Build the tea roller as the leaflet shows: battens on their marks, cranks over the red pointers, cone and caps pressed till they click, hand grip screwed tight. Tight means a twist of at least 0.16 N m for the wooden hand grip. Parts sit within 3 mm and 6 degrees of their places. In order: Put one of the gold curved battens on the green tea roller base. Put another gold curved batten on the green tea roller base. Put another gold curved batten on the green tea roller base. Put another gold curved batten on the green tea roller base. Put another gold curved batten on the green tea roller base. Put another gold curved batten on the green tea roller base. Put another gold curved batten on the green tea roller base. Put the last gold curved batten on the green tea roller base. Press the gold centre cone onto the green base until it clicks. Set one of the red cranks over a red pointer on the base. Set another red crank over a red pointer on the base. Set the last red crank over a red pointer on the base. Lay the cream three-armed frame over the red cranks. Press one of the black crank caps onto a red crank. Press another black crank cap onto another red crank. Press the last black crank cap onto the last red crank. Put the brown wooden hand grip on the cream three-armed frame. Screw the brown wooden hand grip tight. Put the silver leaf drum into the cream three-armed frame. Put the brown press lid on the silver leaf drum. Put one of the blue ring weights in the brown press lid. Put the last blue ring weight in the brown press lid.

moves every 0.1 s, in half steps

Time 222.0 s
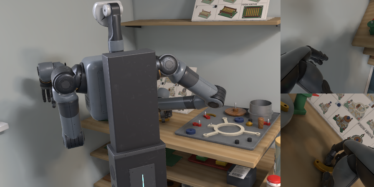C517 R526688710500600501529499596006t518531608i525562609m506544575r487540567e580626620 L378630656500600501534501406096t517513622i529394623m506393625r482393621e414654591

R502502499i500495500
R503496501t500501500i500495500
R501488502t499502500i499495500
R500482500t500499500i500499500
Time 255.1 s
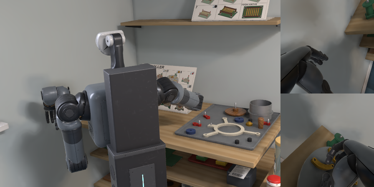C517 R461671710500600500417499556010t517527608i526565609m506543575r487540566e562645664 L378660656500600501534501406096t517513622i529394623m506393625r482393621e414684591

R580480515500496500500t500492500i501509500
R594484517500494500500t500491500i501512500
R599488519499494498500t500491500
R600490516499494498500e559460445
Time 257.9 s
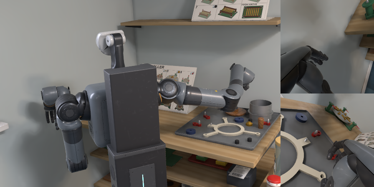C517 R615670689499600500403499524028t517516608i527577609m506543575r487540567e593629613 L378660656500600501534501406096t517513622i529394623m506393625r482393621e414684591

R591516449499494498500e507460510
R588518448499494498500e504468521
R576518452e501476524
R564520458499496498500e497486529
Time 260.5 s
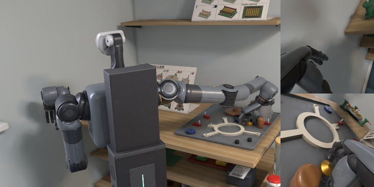C517 R638687671500600500402500519022t517520608i526573609m506543575r487540567e593625620 L378660656500600501534501406096t517513622i529394623m506393625r482393621e414684591

hold
Rt500502500i499495500
Rt500502500i500500501
Rt500503500
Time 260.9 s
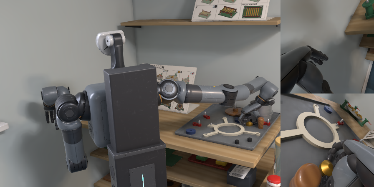C517 R638687671500600500402500519018t517522608i526571609m506543575r487540567e593625620 L378660656500600501534501406096t517513622i529394623m506393625r482393621e414684591

Rt500499500i500499500
Rt501502499i500495499m500500498r500500498
Rt501505498i500492497m500500497r500500497
Rt501506498
R500500500t500507499i499492498m500500497r500500497
R490490503500502500500m500500497r500500497
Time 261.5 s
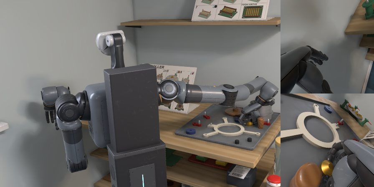C517 R638687671500600500402500519017t517523607i526568608m506544572r487540564e593625620 L378660656499600501534501406096t517513622i529394623m506393625r482393621e414684591

R479480506t501507499m500500497
R456476511500502500500m500500497r500500497
R437474517500504500500
R420472523500504500500t502507498m500500497r500500497
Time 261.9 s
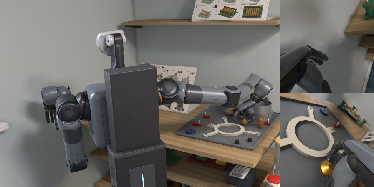C517 R630683673501600500402501522016t516523608i526568609m506544568r487540560e594624609 L378660656499600501534501406096t517513622i529394623m506393625r482393621e414684591

R408474527499506503500e498496447
R400476529499508503500m500500497r500501498e497498454
R400480529501508502500
R400482529501508502500e491530473
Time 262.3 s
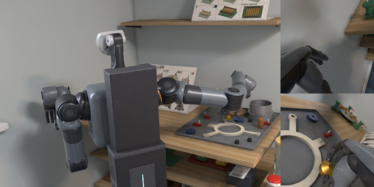C517 R610677680501600499404501527016t517523608i526568609m506544565r487541558e594624599 L378660656499600501534501406096t517513622i529394623m506393625r482393621e414684591

R398482530501510502500m500501499r500501499
R399484531501510502500
R400484529501508502500e492530497
R400486529501508502500e491534500
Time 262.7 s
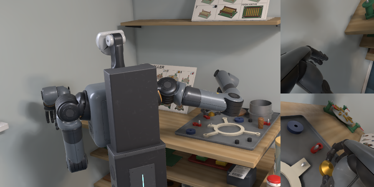C517 R588674686501600500406501533016t517524608i526568609m506545564r487542557e592630596 L378660656499600501534501406096t517513622i529394623m506393625r482393621e414683591

R401486530501510502500
R401488530501508502500
R400488529501508502500
R400488529500510500500
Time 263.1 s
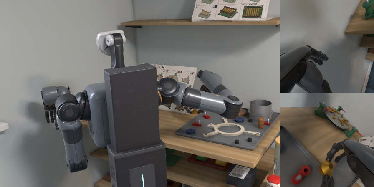C517 R566671693501600500408501540016t517524608i526568609m506545564r487542557e592632599 L378660656499600501534501406096t517513622i529394623m506393625r482393621e414683591

R400490529500510500500e507486530
R400490529501508502500e508482537
R402490528501508502500e507482544
R403492530501510502500e506478551
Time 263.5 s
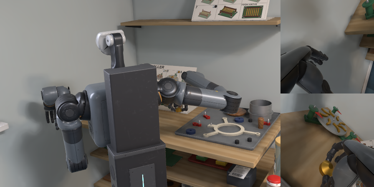C517 R544669700501600499411501546016t517524608i526568609m506545564r487542557e593629607 L378660656499600501534501406096t517513622i529394623m506393625r482393621e414683591

R401492530501510502500
R401494530500510500500
R403494530502510499500
R403494530503508501500
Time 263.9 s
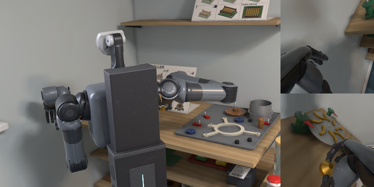C517 R522668706501600499415501553016t517524608i526568609m506545564r487542557e594621622 L378660656499600501534501406096t517513622i529394623m506393625r482393621e414684591

R405496529501508502500
R421498525501508502500e476424575
R439498522503508501500e476434557
R451498518503506501500e479478547
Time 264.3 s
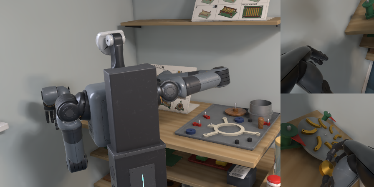C517 R504667712500600499418501557016t517524608i526568609m506545564r487542557e589605639 L378660656499600501534501406096t517513622i529394623m506393625r482393621e414683591

R447496523503506501500e483552549 Le501500502
R425498529501508502500e471608562
R408500531500508500500
R402502532502508499500
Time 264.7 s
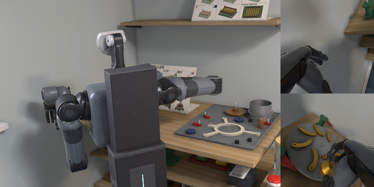C517 R488667717500600499421501561016t517524608i526568609m506545564r487542557e582623652 L378660656499600501534501406096t517513622i529394623m506393625r482393621e414684591

R405504530503508501500
R419508526503508501500
R437512521502506499500
R456518516502504499500
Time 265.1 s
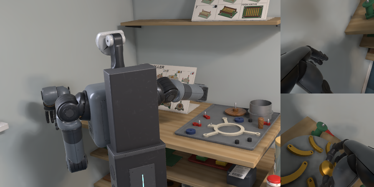C517 R469669723501600499424501565016t517524608i526568609m506545564r487542557e567634666 L378660656499600501534501406096t517513622i529394623m506393625r482393621e414684591

R476516510
R491508505
hold
R502500499
